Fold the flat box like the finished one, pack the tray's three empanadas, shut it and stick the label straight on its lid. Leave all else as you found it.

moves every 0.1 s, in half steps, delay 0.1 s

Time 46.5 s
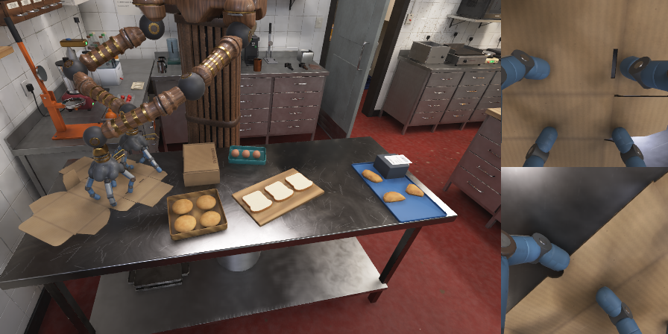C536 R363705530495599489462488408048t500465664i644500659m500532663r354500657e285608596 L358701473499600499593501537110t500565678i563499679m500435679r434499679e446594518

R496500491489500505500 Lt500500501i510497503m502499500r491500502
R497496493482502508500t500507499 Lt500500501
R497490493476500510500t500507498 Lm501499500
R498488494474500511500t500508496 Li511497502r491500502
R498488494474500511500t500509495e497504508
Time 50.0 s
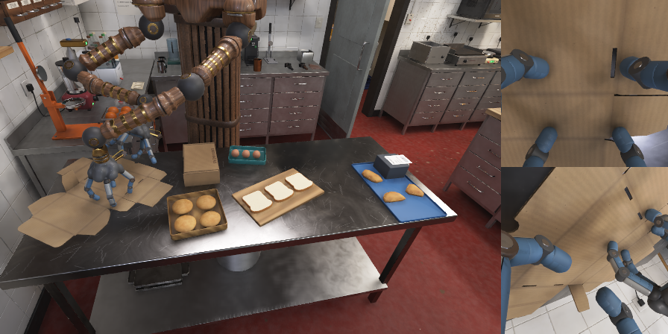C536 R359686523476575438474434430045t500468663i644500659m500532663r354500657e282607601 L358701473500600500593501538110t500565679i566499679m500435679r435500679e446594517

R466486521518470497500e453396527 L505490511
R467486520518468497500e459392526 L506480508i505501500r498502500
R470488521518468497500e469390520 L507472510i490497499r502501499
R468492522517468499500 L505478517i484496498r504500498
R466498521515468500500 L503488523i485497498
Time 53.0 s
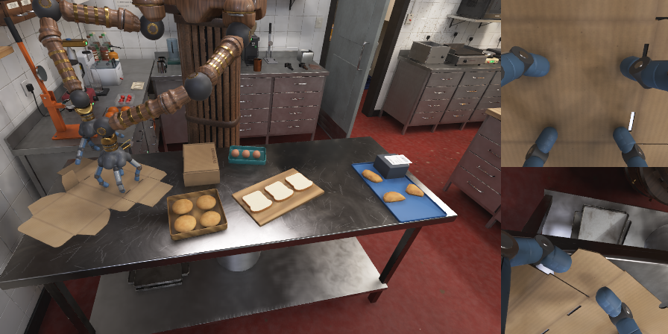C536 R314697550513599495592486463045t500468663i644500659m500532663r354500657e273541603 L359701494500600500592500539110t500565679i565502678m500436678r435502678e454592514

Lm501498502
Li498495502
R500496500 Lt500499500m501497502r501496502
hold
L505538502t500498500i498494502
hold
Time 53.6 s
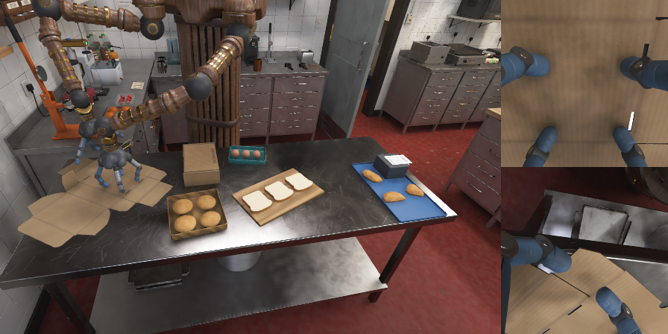C536 R314696550513599494592486463045t500468663i644500659m500532663r354500657e273541603 L359701494499600500592501539109t500565679i566502678m500436679r435501678e454592514

R501500497 Lt500498501m501496501r501496502
R501514497e491524508 Li497493502r500495502
R502536495500498500500e478564525
R501546493e480578524
R502536495500498500500e487560516 Lt500499500
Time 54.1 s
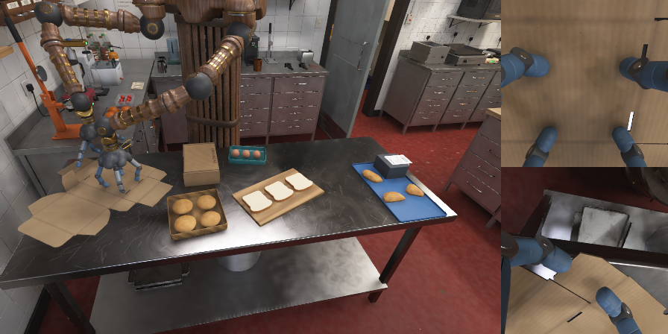C536 R315702549513599495592486463045t500468663i644500659m500532663r354500657e271547605 L359701494500600500592500539109t500564679i565501679m500436679r435500679e454592514

R508518494e492538512 Li497493502
R515506494e495526509
R518502492e495522509 Lm501496501
R518502492t500499501e497524508 Li497493502
R515502494t500499502e497524508
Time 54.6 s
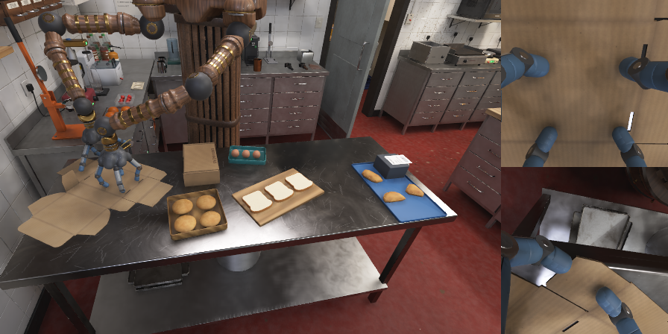C536 R317705548513599495592486464045t500468662i644500659m500532663r354500657e269558609 L359701494500600500592500539109t500564679i565501679m500436679r435500679e454592514

R515502494e493526514 Li497492502r500495502
R513502495498500496500t500502501e493524518 Lt500500499
R509500496497500493500t500503500e489524531
R507494497494500485500t500505500e484532555 Lt500501499i497492501r500494501
R506488499491500473500t500505499e480548585 Lt500501500
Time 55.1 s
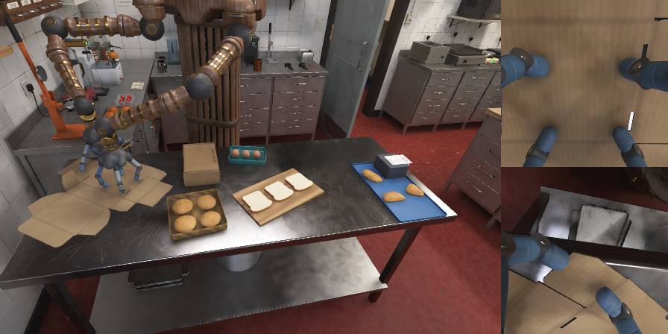C536 R318704547515599494592484464049t500464664i644500659m500532663r354500657e267563614 L359701494499600500592501539109t500564678i565501679m500435679r435501679e455592513

R503484501488500466500t500507497e480554602 Lm501496500
R503480501485500465500t500508496e487562603
R506478498484500463500t500509496e495566600 Li496491502
R507480497484500463500t500509496
R510480493485500465500 Lr501494502
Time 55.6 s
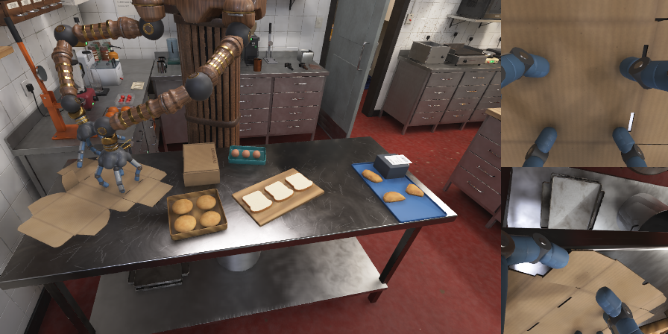C536 R317699548543589483583454467049t500464666i644500659m500532663r354500657e263576639 L359701494499600500592501539110t500565678i565501678m500435679r435500678e455592513

R517478493487500469500t500510496
R522480491488500472500t500510496
R523482488491498478500 Li498491502
R531490487495498487500t500496503i502500498m500499500e508528508 Li499491502m502499501r503494502
R538500488t500496503i500500499m500492497r503500503e502508488
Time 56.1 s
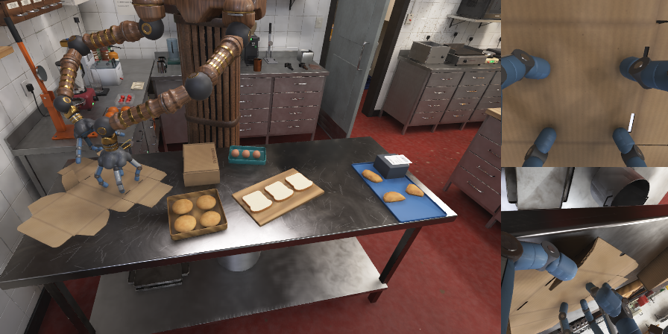C536 R320692547561575476570434472036t500477656i644500659m500532663r354500657e266592655 L359701494500600500592501539112t500565678i563500679m500433679r433499679e454592514

R539510490501500502500t500497504i496500503m500487494r507500506 Lr504495502
R536524493502498506500t500500505i494500505m500483491r507500506 Lm501500500
R531534496505498507500t500496509i493500505m500489494r508500506 Li499492502
R527538497506500508500t500496510i495500504m500491496r508500506 Li500492502m501501500
R512524497504500509500t500501501i495500503m500499500r508500506
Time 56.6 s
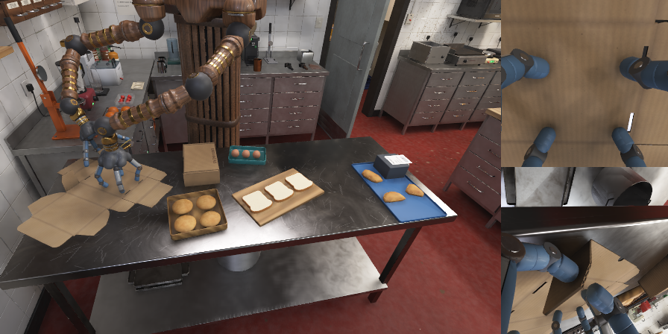C536 R327696545558579477573438471020t500477658i632500669m500516655r362500664e265590650 L359701494500600500592501539112t500565678i565500679m501433679r435499679e454592514

R507520501505500511500t500503498m500498499r508500505 Lr503496502
R503516503504500509500t500503498r508500505e497484473 Lm499502500r503496501
Rt500507498i503500498m500494498r508500505e498490486
Rt500506499r508500505 Lm499503500
R502500499t500505499i505500497m500495499r508500504
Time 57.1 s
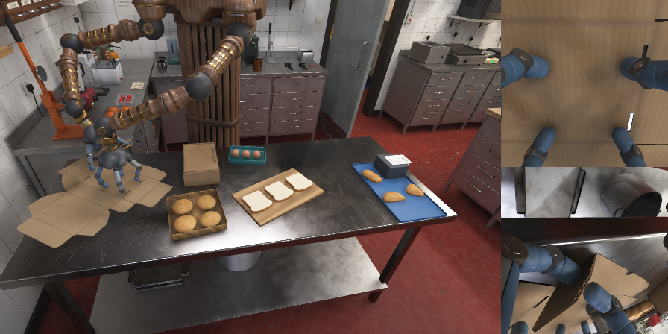C536 R327700545552583480577444470010t500482657i624500674m500511653r374500672e264587644 L359701494500600500592500539112t500565678i565500679m501434679r435500679e454592514

Rt500502501i503500498m500499502r507500503 Lm499503499
Rt500503500m500497501 Lm498503499
Rt500503499i501500499m500497499r505500502 Li499493501m499503500
Rt500505498i500500499m500494498r503500501 Lm500500501
Rt500505498i498500501m500495498
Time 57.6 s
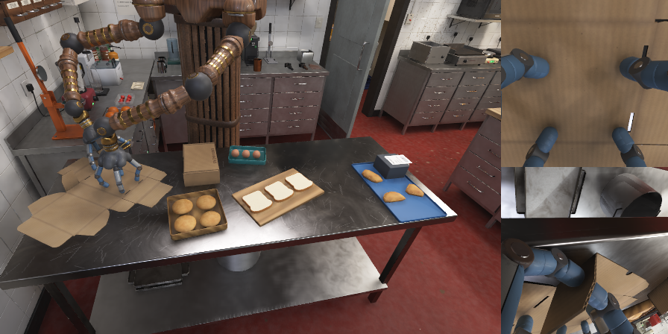C536 R327700545552583480577444470001t500486657i627500672m500506654r384500677e264587644 L359701494500600500592500539109t500565678i565500678m500437678r435500679e454592514

Rt500505499i496500502 Li500493502m500498501r504496502
Rt500506498i494500503m500495498
Rm500494497 Lm501498500
Rt500506497i496500502m500493496 Lr505496501
Ri496500502m500492495 Lm501497500
Rt500507496i496500502
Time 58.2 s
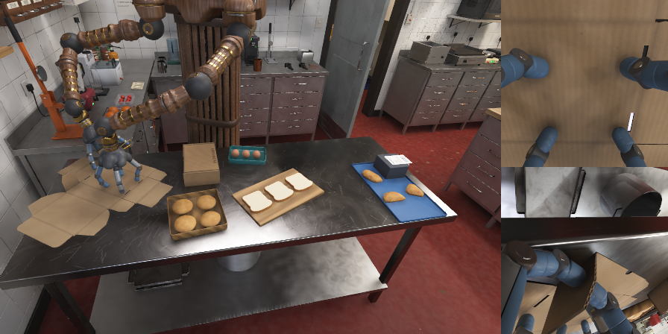C536 R327700545552583479577444470000t500488659i620500675m500506655r385500677e264587644 L359701494500600499592500539109t500565678i565500678m500436679r435500679e454592514

R501498497500506500500 Li500493503
R498492494501518502500i498500501 Lm500497501r505497502
R493486490502528506500i498500500m499490494
R493484488503530507500e491444480
R494482485506528508500t500508495i499500500m499489492e493450475
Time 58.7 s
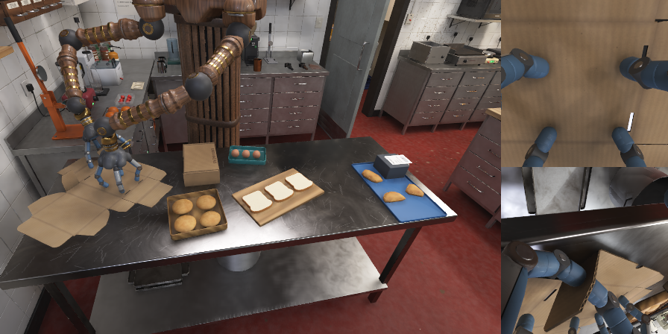C536 R326698544546584473573446457000t500488660i616500677m501506657r385500677e263582644 L359701494500600500592500539110t500565678i565500679m500435679r435500679e454592514

R493480483507528510500m498489491e497474488 Lr505497501
R494480481507526512500t500509494m498488490e499480483
R493480479510524513500t500510493e499472468 Lm500499500
R492482477513524514500m498487489e502472454 Li500495502
R493484473515522515500t500511491m498486488e505480446 Li500496502m501500500
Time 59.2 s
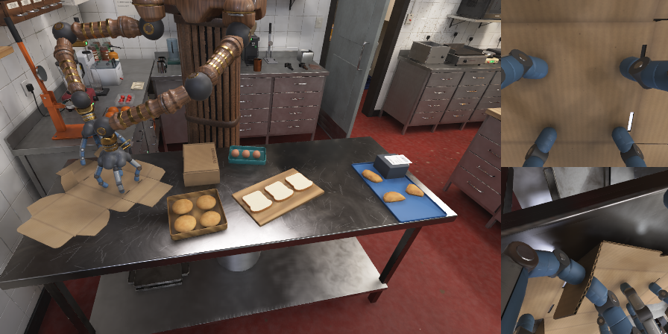C536 R324694540530591470564458436000t500488662i616500677m502506659r385500677e263573638 L359701494500600500592501539111t500565678i565498679m500434679r435500679e454592514

R494486476511516511500t500506496m498493494e504490464
R502488488500510500500t500500499m499500500e500502500 Li500497502
R508486503491506493500t500499499 Li499498502
R513482514485504489500t500499499m499502499 Lm500501500
R515476526484506487500t500502498m499500499 Li499499502
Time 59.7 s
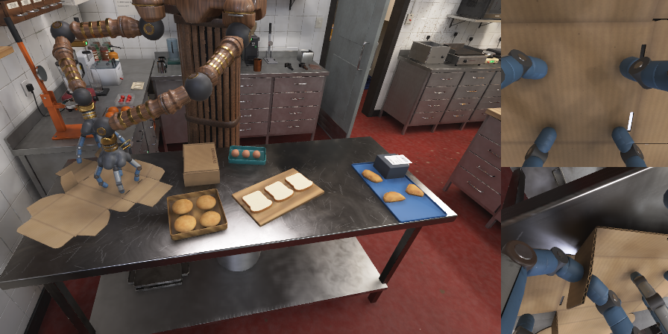C536 R324691537525592468557460428003t500484663i616500677m502507660r385500677e263571635 L359701494500600500592501539111t500565678i565498679m500434679r435500679e454592513

R523472538483510486500t500502499m499500499 L505536507
R526476537485516489500t500497498i504500498m499505499r496500498 L507530506
R527490523492526492500t500490498i515500492m498514499r485500492 L507522506i499499502m501501500
R525502509498532496500t500481499i520500488m499520502r483500491 L507512506i500500502m500501500
R523506503503534501500t500488501i520500488m499516503r479500487 L506502504500500500500i500502502
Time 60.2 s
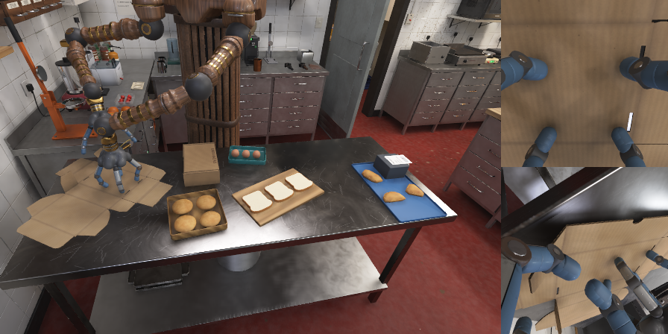C536 R330685544526585453540447426020t500478662i624500673m501517660r377500673e264583659 L359701494500600500592500539110t500565678i564496679m500435679r435499679e455592513

R523506503503534501500t500500501i516500489m500504503r483500488 L503492503r505499500
R524506505503534501500t500501500m500504501 L503482503i500504501r504500500
R524506505503534501500i506500495r493500494 L504474500i500503499r499502499
R524506505503534501500t500498500r496500497 L503476492i500501498r497503499
R526506504503534501500t500498500m500503500 L503486477500498500500r496502499
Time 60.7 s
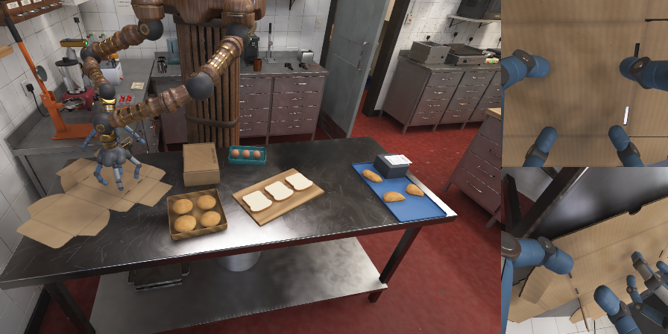C536 R335687544510586450514449415040t500470662i644500659m500529662r356500659e273608667 L359697494500600500592500539110t500565678i564500680m500435679r439498679e456590512

R523508503503534503500i501500499 L501494461e483498507
R522508501505534502500i501500499 L499498452e475498508
R522508501504534500500 L500496450
R525506502503534501500 L501496452
R529506501501534502500 L501498452
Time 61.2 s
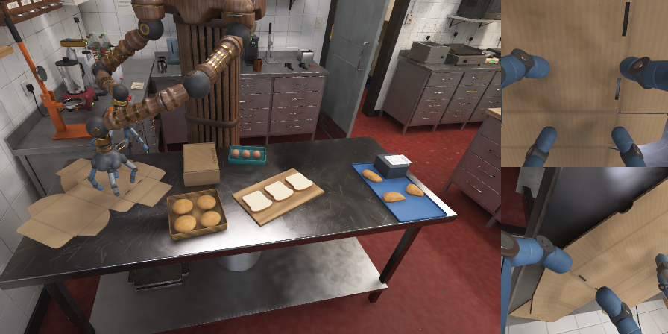C536 R340689545493587452485452414044t500468662i646500658m500532663r354500658e284628665 L359695482500600500592500540110t500565678i564500679m500435679r435500679e453589513

R542510491499530503500 L502506458
R563518475493522505500 L502520469
R573520467488512507500 L503530481
R564516471488504507500 L502534495
R549512477491500504500 L503530501
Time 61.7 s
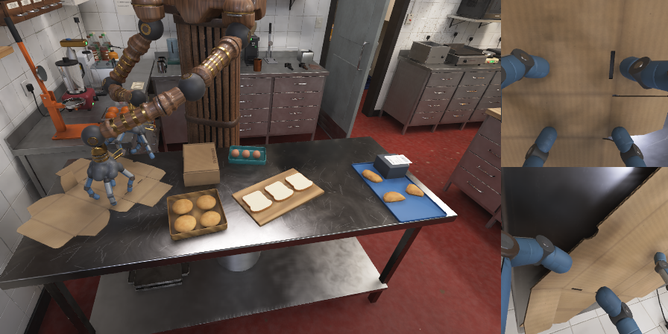C536 R353693539480584450469446422044t500468662i646500658m500532663r354500658e299646654 L359700472500600501592500540110t500565678i564500679m500435679r435500679e447593517

R542508482491500504500 L502530504
R529508486493500503500 L503536503e475518517
R513506490 Lm500498501
L504536505t500500501
L504536505i500498502m500498501r500498502
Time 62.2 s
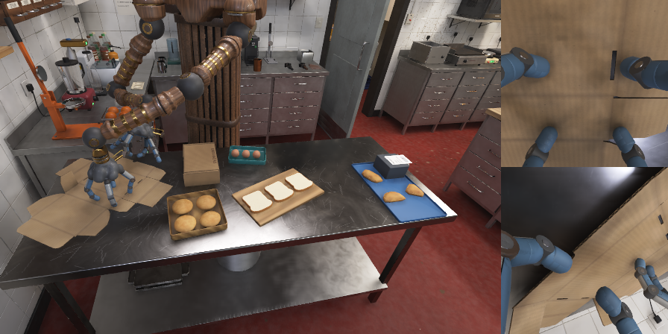C536 R361694535478581445470441425044t500468662i646500658m500532663r354500658e305651648 L358701472499600500592501540109t500565678i565501678m500436678r435501678e445594518

hold
Lt500499501
R500502500502500499500 Li500497502m499497501
R498516494513500495500 Lr499497502
R496528486524500490500 Lm499496502
R496530484526500489500 Li500496502
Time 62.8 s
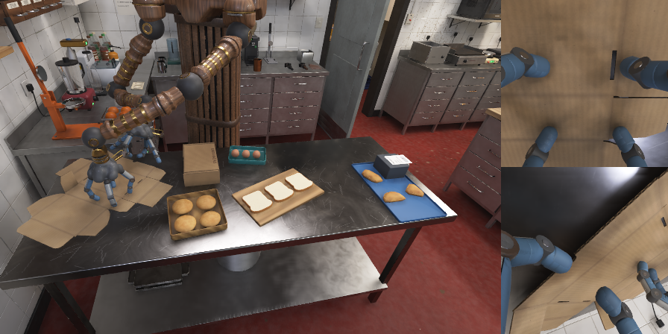C536 R360696535480583449469445423044t500468662i646500658m500532663r354500658e306652647 L358701472500600500592500540109t500565679i565501678m500436678r435501678e444594518

R496528486525500492500 Lr499496502
R496518486517500495500
R496512484509500496500t500499501 Li501496502m499495501
R492508482
R492504482t500498502 Li501496502r499496502
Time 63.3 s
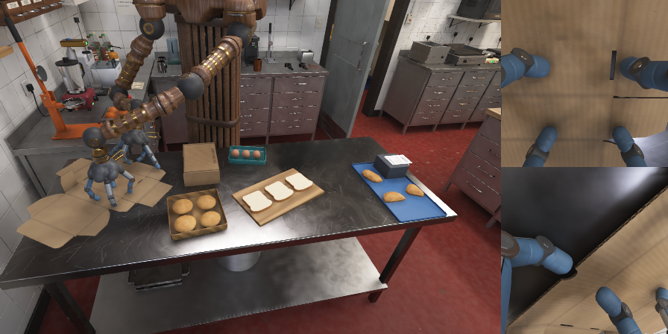C536 R360702532486593466466463413043t500469662i646500658m500532663r354500658e310655639 L358701472500600500592501540109t500565679i565501678m500436679r436501679e445594518

R495496487489500505500r500500499
R497488493480500509500 Lm499495501
R497484493477500508500r499500499 Li501495502
R496482491479500507500 Lr498495502
R496482491480502509500t500504499 Lm499494501
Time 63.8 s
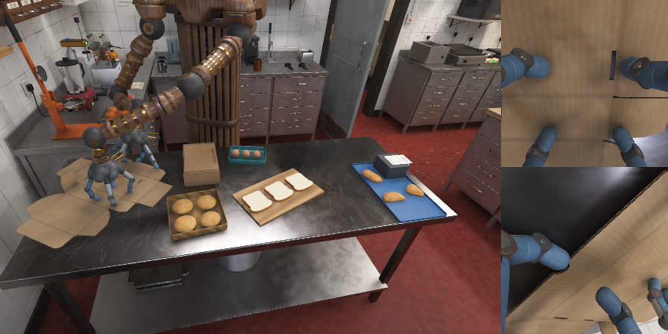C536 R359700530483589458468455417048t500464664i646500658m500532663r354500657e309654641 L359701472500600500592500540109t500564679i565501679m500436679r436501679e445594518

R497482488480502509500
R496482484482500508500t500506498
R494482481483500505500t500506498
R495484483484500504500t500506497
R496482484487500505500t500506497 Lt500501500m499494501
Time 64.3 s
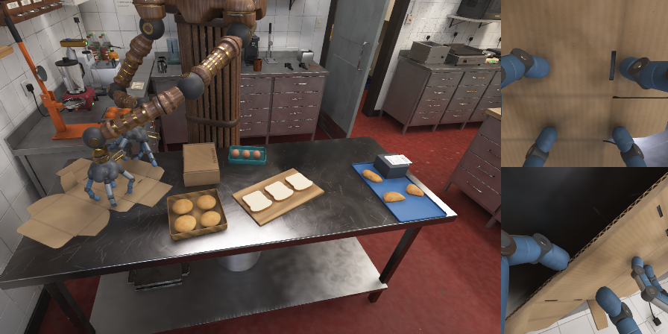C536 R357695527478580444471440425047t500465664i646500658m500532663r354500657e307652644 L359701472500600500592500540109t500564679i565500679m500436679r435500679e445594518

R496480480487500505500t500506497
R495482478488500503500
R496488486493502503500 Li502495503
R497494493t500504499
R500498496498500501500 Lt500501500
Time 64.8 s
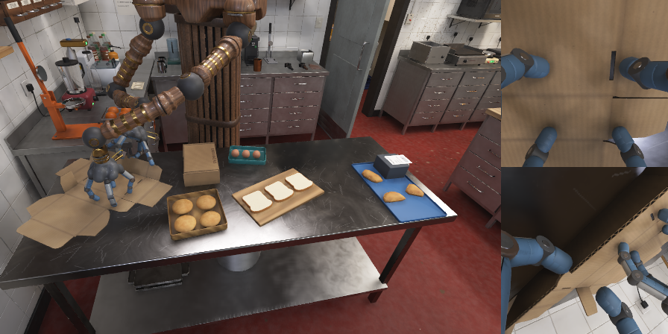C536 R356691523475574437473433431043t500469662i646500658m500532663r354500657e306652645 L358701472500600500592501540110t500564679i564500679m500435679r435500679e445594518

Rt500503500 Li502495502
R498496496t500502500
R496488486t500501500m500499500 Lr497495501
R493480475t500501500m500498500 Lm500497500
R489478463498500501500t500502499m500498499r501500501
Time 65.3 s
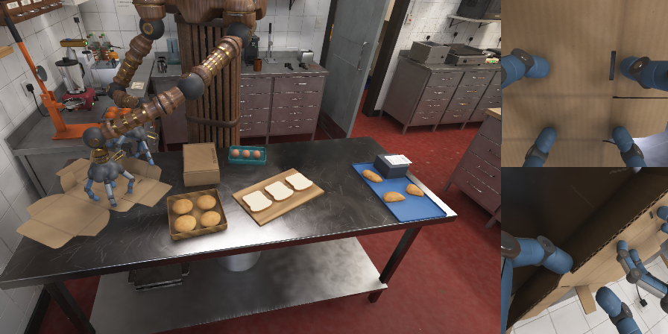C536 R356689522475574437473432431043t500469663i646500658m500532663r354500657e306652644 L359701472499600500592501540112t500565679i564500679m500434679r436500679e445594518

R486482456496500500500t500507496i495500504m500492495r506500505 Li503495502m500498500
R482494449490500502500t500513492i493500506m500485490r507500506e500498478
R481506445487500505500t500510495i492500506m500491495r508500506 Lt500499500
R480516448485500506500t500504499i492500506m500499501r508500506 Lm501499500r497494502
R481524450484500504500t500500502i493500505m500507505 Lm502501501
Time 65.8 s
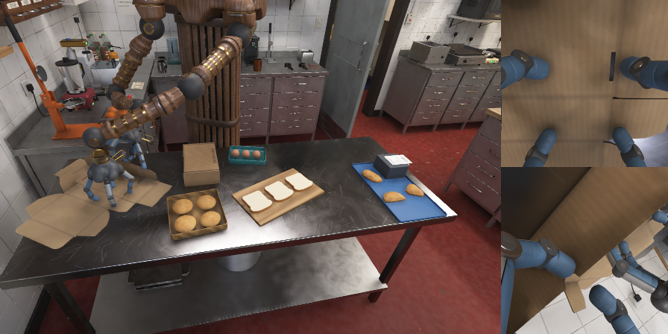C536 R352687511474570434475429434026t500474659i640500663m500519655r358502661e307652638 L358700472498600500591501540113t500565679i563498678m498432679r434499679e445594518

R482532453484500503500t500500504i497500502m500505504r506496505 Li506499503m504503501r500498502
R483540455485502500500i499500501m500502502 Li509501503m504504501r502500501
R485534465t500499505m500499499r506494505 Li509501502m503505500r503501501
R498508490t500501502i499499501m500496498r504499503 Lt500501500i508502502m500503499r504501501
R506488508501500497500t500501502i497499502m500495498r504500503 Li509503503r505502501
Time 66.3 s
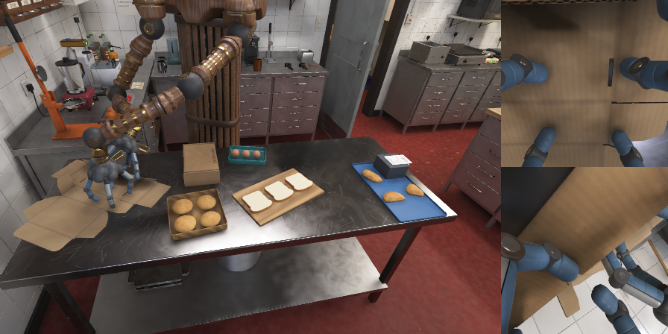C536 R348692502471564429477423441028t500477658i635501666m500524660r364500665e309653637 L358701472499600499591501541112t500565679i562495678m501434679r431496679e444594518

R514470527508500494500t500495505i512499490m500504504r489500491 Li510504503r506503501
R521464543514500492500t500494504i514499489r487499489 Li510505503r507503501
R521466554518500492500t500494503i511500491m500507504e489492500 Lt500499500i510505503r507503501
R514472557522500491500t500493501m500507501 Li510506503r507504501
R503474558524500490500t500496500m500503500r500501500 Lr508504501
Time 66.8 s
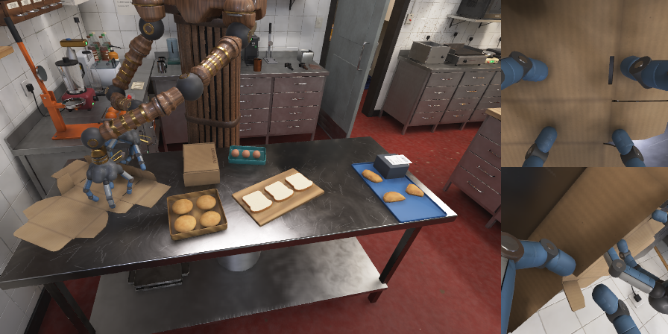C536 R352686511475573436473431432035t500472663i646500658m500527663r353500657e307652637 L358701471500600499591501541110t500566679i563496678m500436678r432497679e444594518

R486472554528500490500t500492501m500507502r502500502 Lt500498500i510507503
R474470550532500488500t500498500m500503500 Li511508503r509505501
R471470549532500488500t500496504m500507506r501500501
R474472546530500489500t500495507m500507507 Li511509503r510506501
R484482529519500494500t500495507 Li511509503
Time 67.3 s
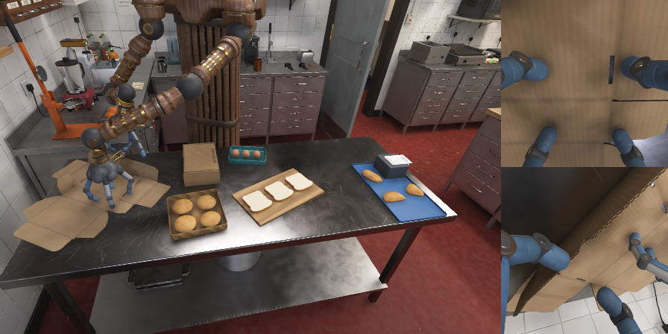C536 R347679526484589457467454417049t500465664i646500657m500534664r354500657e304650638 L358701471499600499591501541110t500565679i564497678m500436678r432498679e444594518

Rt500496505 Lt500498500i512509503r511506501
R501498502t500500501 Li512509503
Rt500499500 Li512510502r511506500
R504502498498500501500t500502497m500497496 Li512510502r511506500
R516520487487500505500t500504496m500498500 Lr512506500
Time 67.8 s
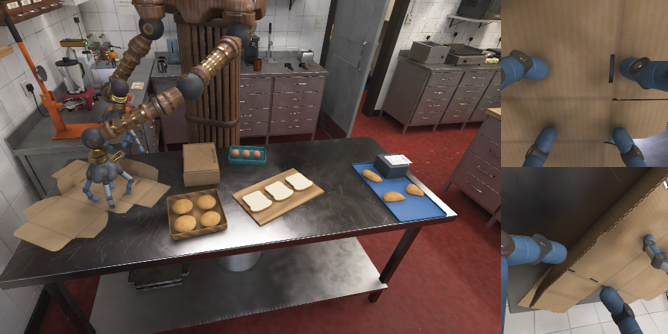C536 R345677530486593465466462414060t500460671i646500657m500540671r354500657e303649637 L358701471499600499591501541109t500564679i564498679m500436678r433499679e444594518

R529536477474498511500t500508494i497500503m500492497r504500503e507508525 Li512511502
R534540472468496512500t500503496i500499500m500496494r501500500e504506531
R531536471468496512500t500501496r499500499
R522524469473496509500t500500497i501500499m500499496 Li512512502r506502500
R509510466481498506500t500501498m500496499 Lt500500501i511511503r504502501
